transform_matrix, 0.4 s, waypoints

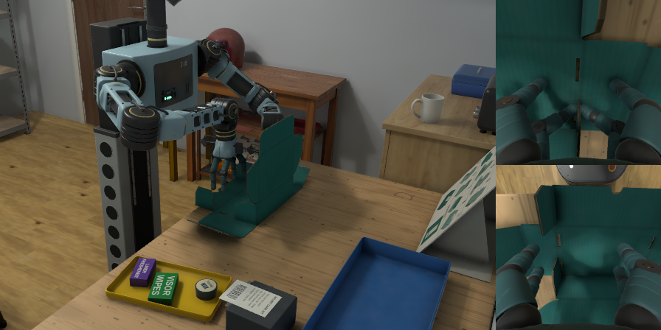R 377 -79 99, 9 0 -100, -2 100 0, 103, tips 19 -60 131, 19 60 132, -19 61 131, -19 -60 131. L 429 102 16, 2 0 -100, -2 100 0, 84, tips 18 50 131, 19 -50 131, -19 -6 124, -19 7 124. Base. Camera 1129 -1274 798, -45 79 -42, 86 51 3
right matrix: -0.995 -0.018 0.095 0.377 -0.018 1.000 0.001 -0.079 -0.095 0.000 -0.996 0.099; gripper: 0.103; thumb: 0.019 -0.060 0.131; index: 0.019 0.060 0.132; middle: -0.019 0.061 0.131; ring: -0.019 -0.060 0.131
left matrix: -1.000 -0.017 0.018 0.429 -0.017 1.000 0.001 0.102 -0.018 0.001 -1.000 0.016; gripper: 0.084; thumb: 0.018 0.050 0.131; index: 0.019 -0.050 0.131; middle: -0.019 -0.006 0.124; ring: -0.019 0.007 0.124
base: 0.000 0.000 0.000

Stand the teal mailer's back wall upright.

right matrix: -0.985 -0.018 0.174 0.355 -0.018 1.000 0.003 -0.134 -0.174 0.000 -0.985 0.071; gripper: 0.104; thumb: 0.019 -0.059 0.131; index: 0.019 0.059 0.132; middle: -0.019 0.060 0.131
left matrix: -1.000 -0.018 0.004 0.427 -0.018 1.000 0.002 0.101 -0.004 0.002 -1.000 0.009; gripper: 0.083; thumb: 0.019 0.050 0.131; middle: -0.019 0.003 0.119; ring: -0.019 -0.003 0.119
